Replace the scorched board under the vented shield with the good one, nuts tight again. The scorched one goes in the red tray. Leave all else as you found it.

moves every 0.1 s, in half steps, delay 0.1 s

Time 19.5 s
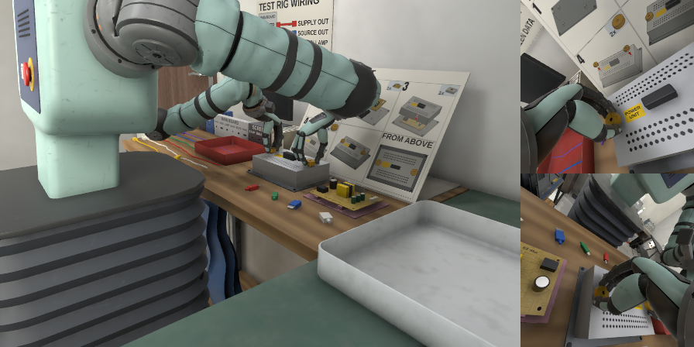C519 R531566470499600501402499478017t514525604i520554605m505554604e535517406 L508566501501600498447498415017t512477604i520448605m505447605e430550509

R494496499498466498500 L495498495503464503500
R494496499498488498500t499515495m500494498 L495498495503490503500
R494496499
hold
Rt499512497i499496499m500496499 Lt501489497i499506498m500507497
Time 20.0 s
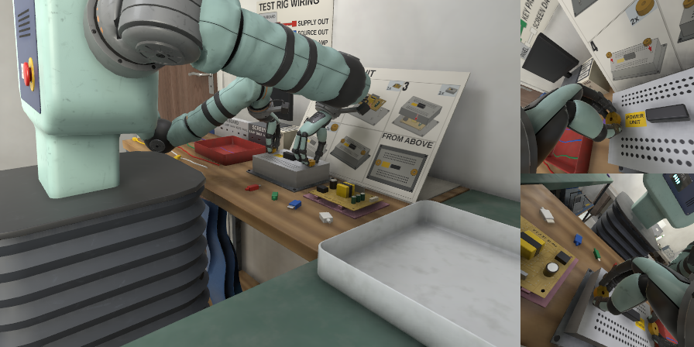C519 R531566470500600500410500457017t513524604i520554605m505554604e532514414 L508566500501600499468500405017t513476604i521448605m505447605e435555494

Rt500504499i500499500m500498500 Lt500496499i500502499m500503499
R494496499500502500500t500499500i500501500m500501500 Lt500501500i500499500m500499500
R496498499500506500500t500499500i500501500 L497498497500508502500t500502500m500499500
R496498499500516500500t500499500i500502500m500502500 L497498497500516502500t500502500i499499500m500499500
R496498499498536498500t500498500i500503500m500503500 L498498500502536500500t500503500i500498500m500498500
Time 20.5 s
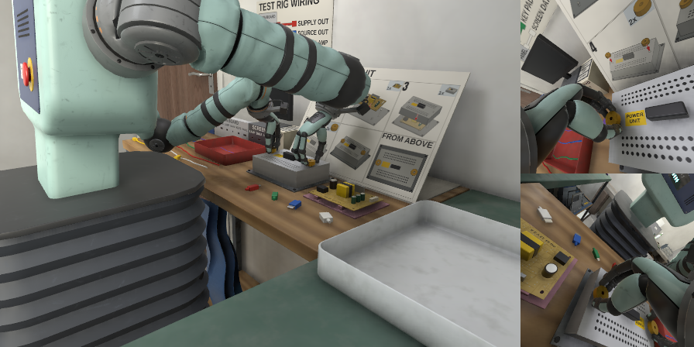C519 R531566470499600500408500460020t513522604i520555605m505555604e532514413 L508566500500600499464499407021t513478604i521445605m505444606e435555495

R497498497498558498500t500497500i500504500m500504500 L498498498500560500500t500505500i500495500m500494500
R498498498500584500500 L498496500500586502500t500504500i499494500
R498498498502604500500m500501500 L498496500500604502500i499496500
R498496498502612500500t500498500i500502500m500501500 L496496499498612502500m500499499
R501496496502614500500m500501500 L496496499496614501500
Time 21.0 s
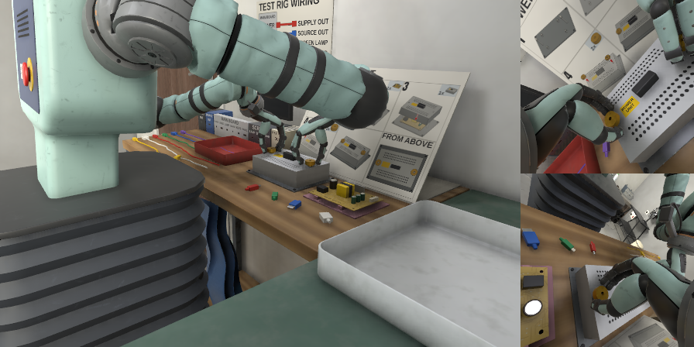C519 R530566470501600499405501532027t513519605i520559605m505559605e537520398 L508566500499600501411499454031t513482604i520439605m505438606e425544520

R501498496502614500500m500502501e503526411 L498496500496616499500
R498498498502612500500 L500496502498614500500
R498498500502612500500i500501500 L499494504498612500500e514466519
R496498499502612500500e493518466 L500496502496612499500
R496496499502614500500 L502496500496614499500
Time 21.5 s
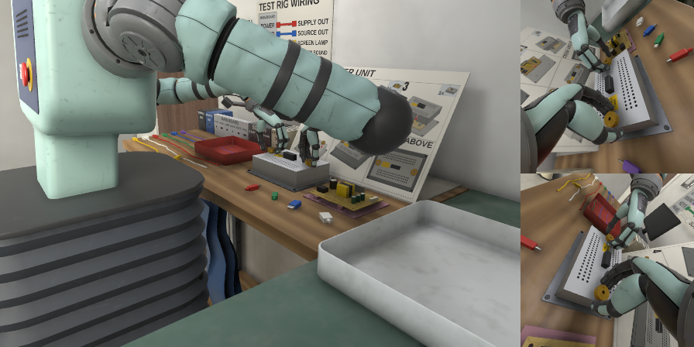C519 R530566470500600498483502598030t513518604i520561605m505561605e539525376 L508566500499600501418498557031t513482604i520439605m505439605e419531533

R498494500502614498500 L500494498498616500500
R498496500503614497500t499500500 L498496498498616500500
R498496500503616497500e464550564 L500496498500614502500
R498496500500616498500 L500494498500614502500
R498496500500610498500 L498494498500612500500
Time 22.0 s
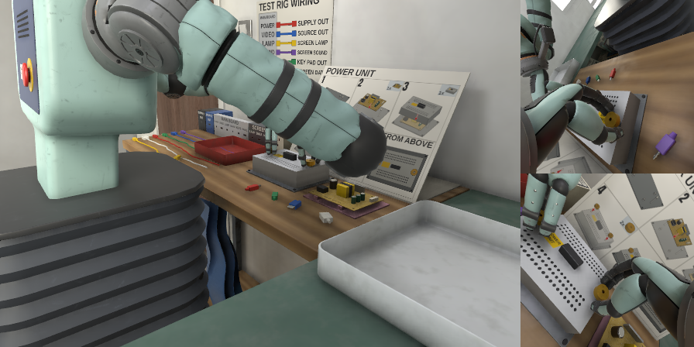C519 R530566470498600500579501561031t512518604i520561605m505561605e533534382 L508566500500600500511500599031t513482604i520439605m505439605e439524528

R498494502499590496500 L498496498500592500500
R498494502499566496500 L498496498502566500500
R496496499499536496500 L498494498502536500500
hold
hold
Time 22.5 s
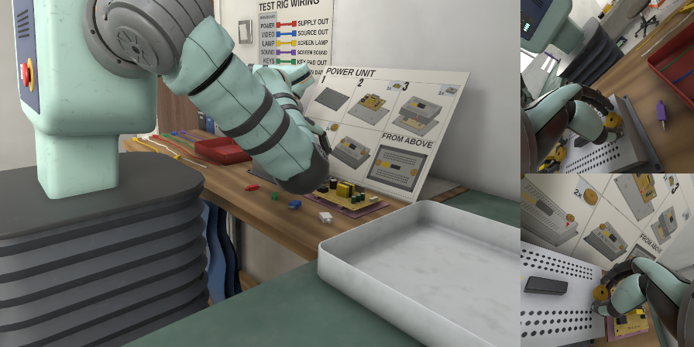C519 R530566470499600501600501504031t512518605i520561605m505561605e516548399 L508566500500600500567500574031t513482604i520439605m505439605e454516519

hold
Rt500505500i500496500m500495500 L498498500t500495500i500504500m500504500
hold
Rt500505500i500496500m500495500 Li500504500
Rt500505500i500496500m500494500 Lt500496500i500505500m500504500
R498496500500498500500t500504500i500496500m500495500 Lt500501500m500504500
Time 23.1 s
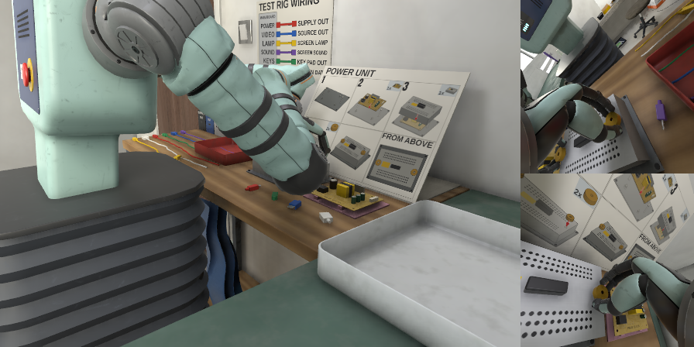C519 R530566470500600500600500504022t512522605i520557605m505556605e516548400 L508566500500600500567500574023t513478604i520443605m505442605e454516518

R498496500500496500500t500499500m500499500 L498496498500498500500i500505500
R498496498500494500500t501504499i500499500m500498499 L498496498500494500500i500499500m500504500
R497496497500488500500t501511497i499497499m500495497 L498498500500486500500i500499500m500504500
R496496499500470500500t501516495i499495498m500492496 L498498500500470500500m500502500
R498498500500448500500t501511496m500494497 L498498500500448500500t500494499i499505499m500502499
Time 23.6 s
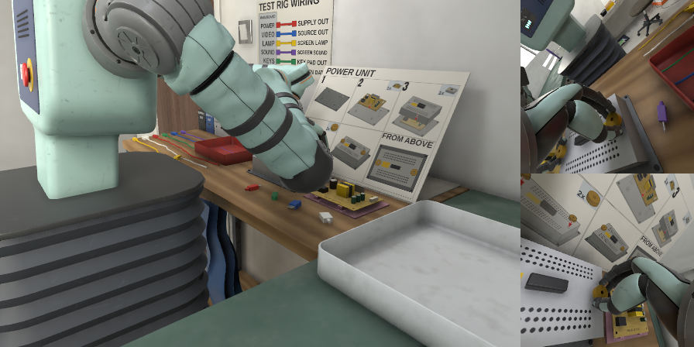C519 R530566470500600500600500509019t513524604i520556605m505554606e519546398 L508566500500600500563500578021t513479604i520445606m505446605e454516519

R498496500500420502500t500512496i499493498m500493497 L496498499502420500500t501488497i499508498m500504498
R498496500500396502500t501514496m500492498 L496498499500398498500t502482495i499511497m500507496
R498496500500386500500t501516495i499492498m500491497 L496498499500388498500i499508498m500507497e411546540
R497496497500384500500t501517495 L496496499500384498500t504483495i499508498m500507497
R497496497502386502500 L496498501498384498500
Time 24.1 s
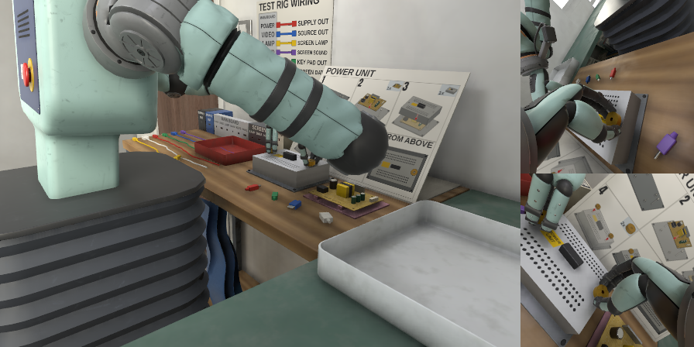C519 R531566470501600499563500578017t513525604i520555605m505553605e535532381 L508566500499600501489498599017t511478604i520448605m505448604e437524529

R496498499502386502500t501516495i499492498 L496498501498386498500
R496498499502386502500 L494498499498386498500i498509497e441520510
R498496500500386502500e505484532 L494498499498386498500
R498496500500386502500 L495498497500386498500e483530486
R496498499502386502500 L495498497500386498500
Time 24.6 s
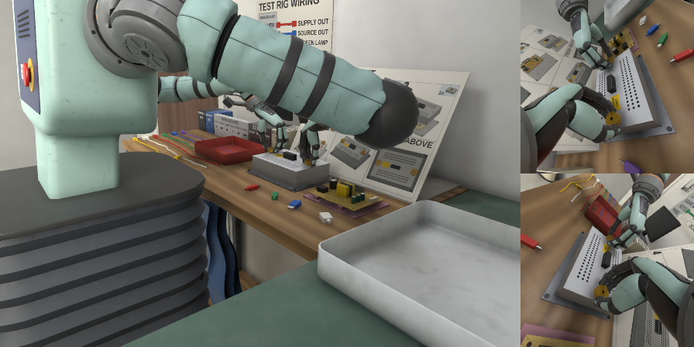C519 R531566470501600499470501596016t512526604i520555605m505554605e540522377 L508566501499600500411498546017t511476604i520447605m506447605e419530534

R496498499502386502500 L497498495500386498500
R496496499500386500500 L497498495500384498500
R496496499498386498500 L497496495502384498500
R497496497498388498500 L497496495502390500500e564566391
R497496497498408498500 L499496496502410500500
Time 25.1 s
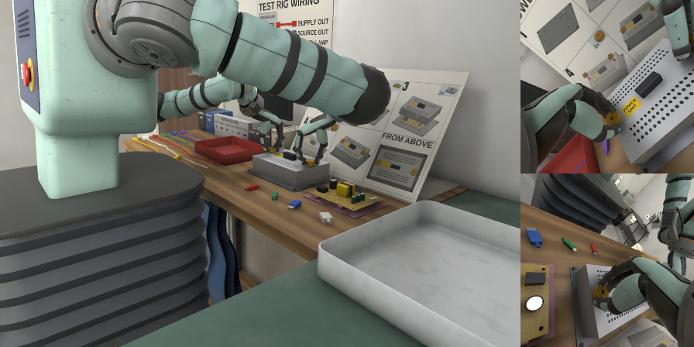C519 R531566470499600501400499507016t512525604i520554605m505553605e537518401 L508566501500600499425499434017t512476604i520447605m506447605e427542521

R497496497498436498500 L499496494504434501500
R497496497498466498500 L497496493504464501500t504484496
R497496497498488498500
hold
hold
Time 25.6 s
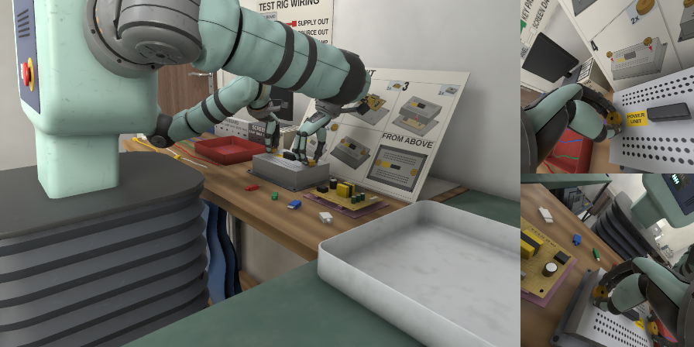C519 R531566470499600500410499457016t513524604i520554605m505553605e533513414 L508566501500600499467499406017t512476604i520447605m506447605e435553499

Rt501509497i499497499m500496498 Lt502492498i499505499m500504499
R497498495500502500500t499500500i500499500m500499500 L499496496500502500500t499500500i500501500m500501500
R497498495500506500500t500499500i500501500m500501500 L499498496500506500500t500501500i500499500m500499500
R498496498500514498500t500499500i500502500m500502500 L499498496500514500500t500502500i500499500m500499500
R498498498500536498500t500499500i500503500m500503500 L498496498500536500500t500502500i500498500m500498500
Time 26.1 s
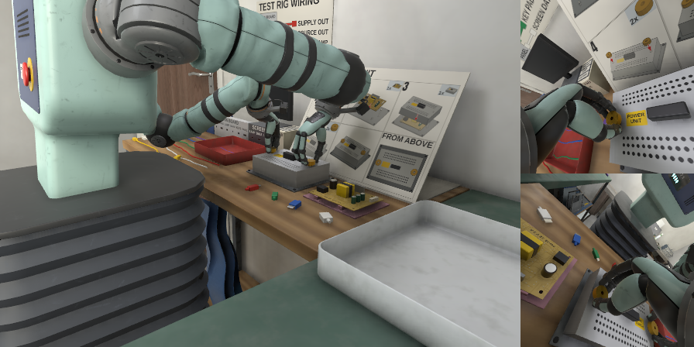C519 R530566470499600500409499459019t512522605i520554605m505553605e533513413 L508566501500600500465500406019t512477604i520445606m506446605e435553500

R498498498500558500500t500498500i500503500m500503500 L500496498500558500500t500503500i500498500m500497500
R498498498500584500500t500495500i500505500m500506500 L500498498500584502500t500504500i500494499m500494499
R499498496500604500500 L498498500498604502500m500494499
R499496496502612500500 L496496499498612500500i500497499m500496500
R498496498502612500500t500499500m501502500 L496494499498614500500
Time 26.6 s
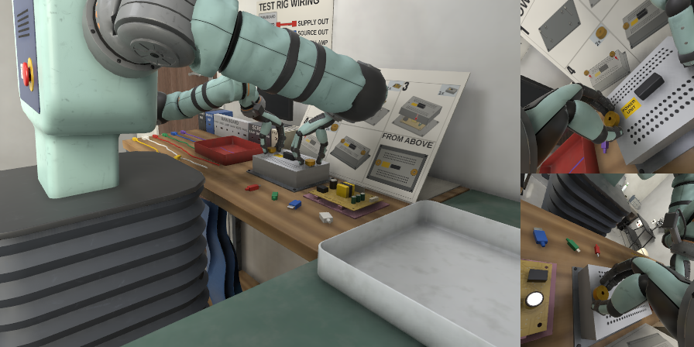C519 R530566470501600499402501522029t512518605i520560605m505559605e538518398 L508566500499600500416499445029t512481604i520440605m506440605e426540524

R498498498502614500500 L498494500498614500500m500500501
R500498498502614500500t500501500 L500494502496614499500
R500496498504612501500 L499496504496614499500e511470515
R496496499504612501500 L501496504496612499500
R496496499502614498500e489528494 L500496500498612500500
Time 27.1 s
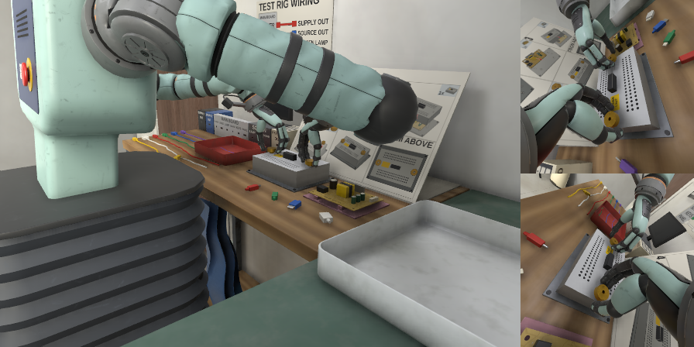C519 R531566470500600499473501596031t512517605i520561605m506561605e541521376 L508566500499600501413498549031t512482604i520439605m506438605e420527535

R498496500502614498500 L500496498498614500500
R498496500502614498500 L500496498498614502500
R498496500500614498500 L498494498498614502500
R498496500500614498500 L498494498500614500500
R498496500499610496500 L498496498500610500500
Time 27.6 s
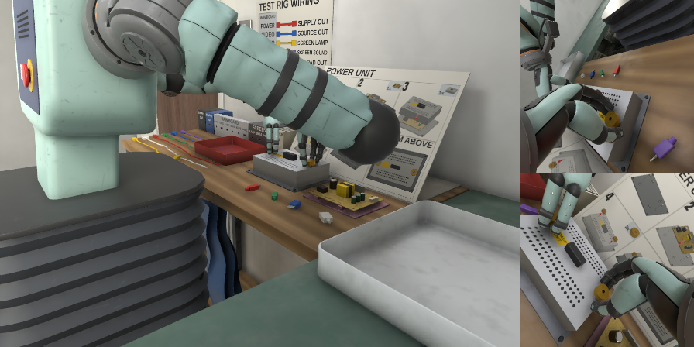C519 R530566470498600500572501570031t512518605i520561605m506561605e536530382 L508566500500600500501500600031t512482604i520439605m506439605e439522529

R498494502499590496500 L499496496502592502500
R498494502499566496500 L499494496502566500500
R498496500499536496500 L498494498502536500500
hold
R496496499
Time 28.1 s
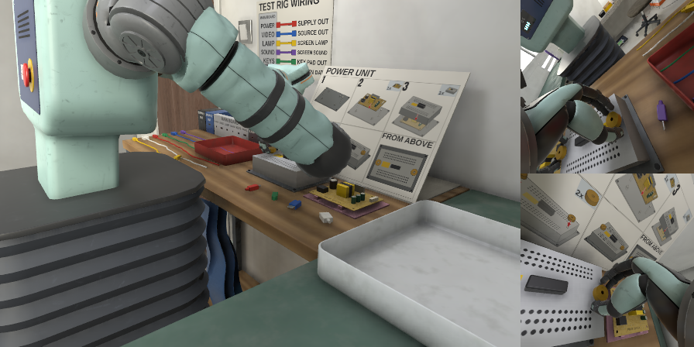C519 R531566470499600500600501504031t512518605i520561605m506561605e524540399 L508566500500600500567500574031t512482604i520439605m506439605e454515519

hold
Rt500503500i500498501m500497500 Lt500497500i500502501m500503500
Rt500505500i500496501m500495500 Lt500495500i500504501m500505500
Rt500505500m500495500 Lm500506500
Rt500505500i500493500m500495500 Lt500496500i500506500m500506500
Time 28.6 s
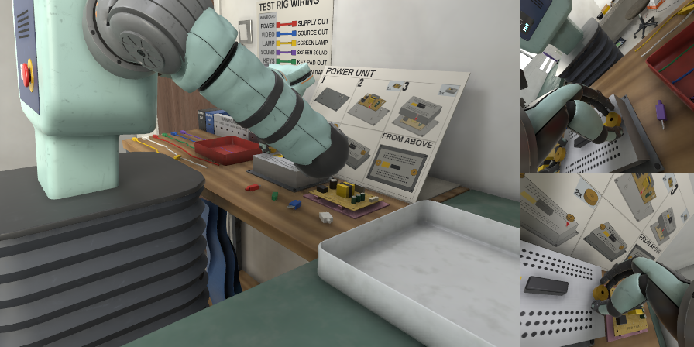C519 R530566470500600500600500504027t512520605i520560606m506559605e524540399 L508566500500600500568500574027t512480604i520440606m506441605e455515519

Rt500505500i500493500m500495500 Lt500496500i500507500m500506500
R498496498500498500500t500499500i500493500m500495500 L498498500500498500500t500501500i500507500m500503500
R498496498500496500500t500503499i499497499m500498499 L498498500500496500500m500500499
R496496499500494500500t501510497i498495498m499496498 L498498500500494500500t501493498i499504498m500505498
R496496499500488500500t502518495i498492497m499494497 L498498500500488500500t501486497i498507497m499508497
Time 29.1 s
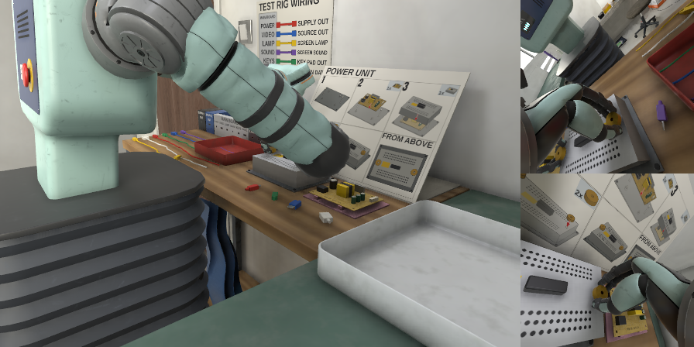C519 R531566470500600500600500505020t513521605i521554606m506554606e525540399 L508566500500600500566500575020t512479605i521447606m506445606e454515519

R497496497500470500500t502519494i498490496m499492496 L498498500500470500500t502481494i498510496m499510496
R498496498500448500500i499489496m500491496 L498498500500448498500t502483495
R498496498500420502500m500492497 L498496498500420498500t502485496i498509497m500508497
R498496500500398502500t501517495 L496496499500398500500
R496496499500388500500 L496498499500388500500t502484495m500508497
